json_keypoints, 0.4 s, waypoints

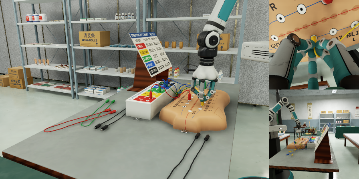R 111 440 94, 0 0 -100, -50 -87 0, 0, tips 0 -10 141, 10 3 144, 1 7 143, -7 2 143, -8 -8 146. Base. Camera -656 1019 395, 91 -31 -27, -32 -95 -1
{"arm": {"points": [111.0, 440.1, 214.3, 116.4, 449.1, 94.4, 106.5, 431.7, 94.3], "thumb": [0.0, -9.8, 141.1], "index": [10.5, 2.9, 144.4], "middle": [1.2, 7.1, 143.1], "ring": [-6.8, 1.7, 143.1], "little": [-8.2, -7.7, 146.3]}, "base": [0.0, 0.0, 0.000]}

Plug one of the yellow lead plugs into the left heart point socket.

{"arm": {"points": [112.0, 439.9, 231.5, 125.0, 461.8, 111.6, 99.9, 418.3, 111.4], "thumb": [0.0, -25.2, 148.1], "index": [20.7, -6.3, 146.2], "middle": [15.9, 20.3, 147.2], "ring": [-12.9, 16.5, 146.7], "little": [-19.6, -7.8, 147.0]}}
